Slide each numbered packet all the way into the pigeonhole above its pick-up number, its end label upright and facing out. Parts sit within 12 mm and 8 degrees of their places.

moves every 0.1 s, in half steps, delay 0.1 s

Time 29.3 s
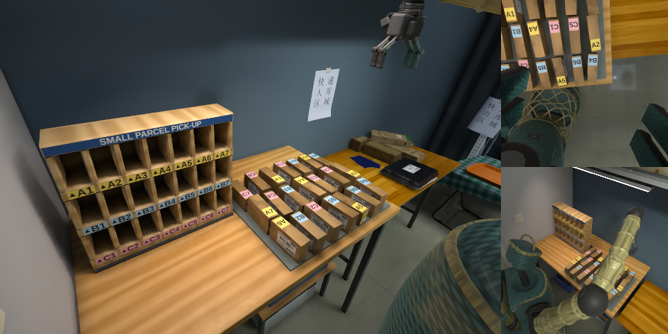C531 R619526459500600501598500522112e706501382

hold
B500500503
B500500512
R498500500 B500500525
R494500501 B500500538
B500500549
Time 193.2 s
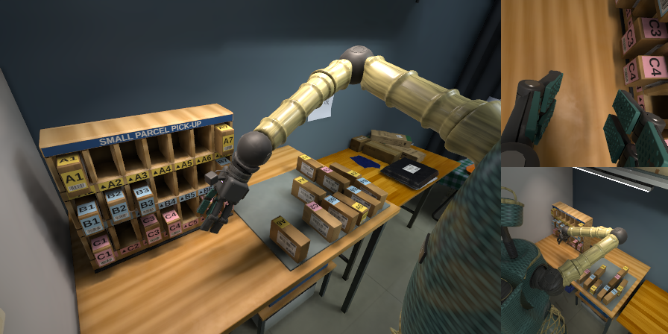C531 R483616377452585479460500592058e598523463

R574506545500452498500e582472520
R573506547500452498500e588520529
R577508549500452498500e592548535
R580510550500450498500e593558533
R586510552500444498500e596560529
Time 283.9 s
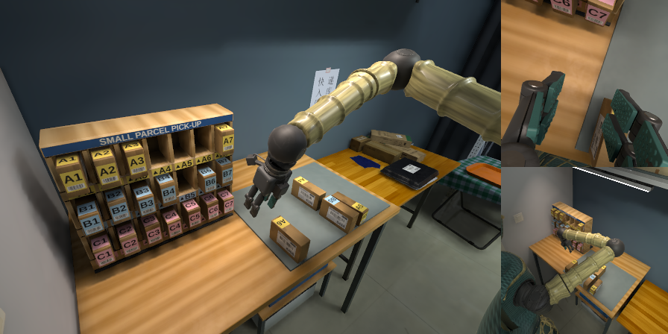C531 R522613389483596522579501561054e623527446

R603514533488500491500e603512533
R603514533488498489500e606514530
R603512533488498489500e605518523
R603512533490498491500e612520521
R601512533492498492500e610516514
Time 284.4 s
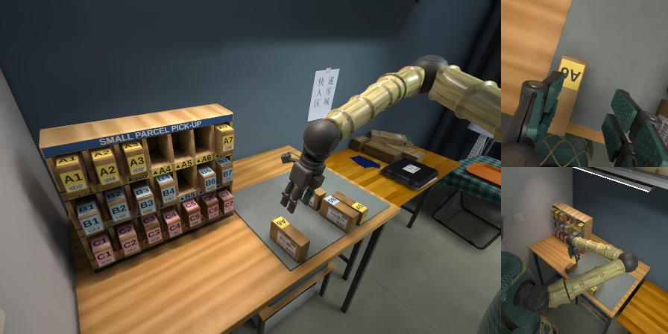C531 R547616397489599513579501562054e652532454

R603512533492498492500e613518509
R601512533492500492500e620522506
R601514533493500494500e618524498
R601516533495498495500e621528492
R602514531e621530484
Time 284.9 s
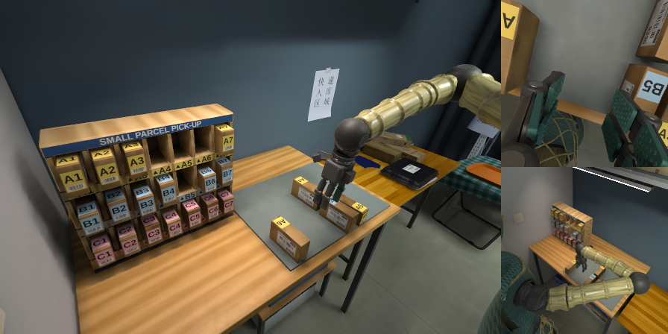C531 R578620407494600506578501563054e685538454

R600514530e621530478
R599514532e627534469
R599516532
R598516530
R592512528
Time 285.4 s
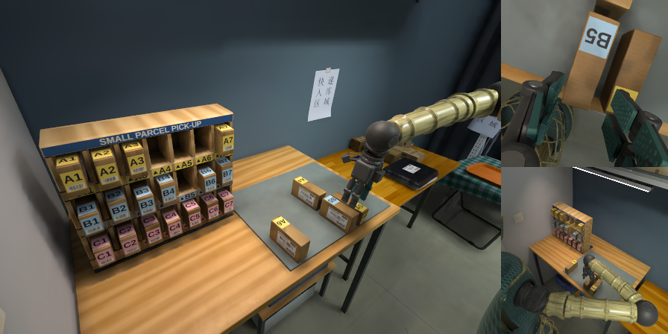C531 R602624415494600506578501563054e720548445

R571510521501500496500
R548508516
R523504508500500498500
hold
hold
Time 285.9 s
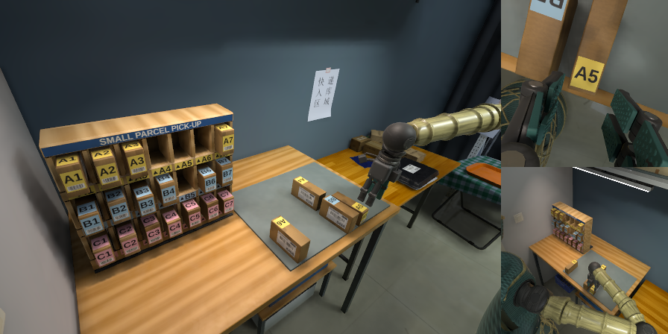C531 R614626419495600506577500563054e734553438

hold
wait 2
R498498500
hold
hold
R499502498
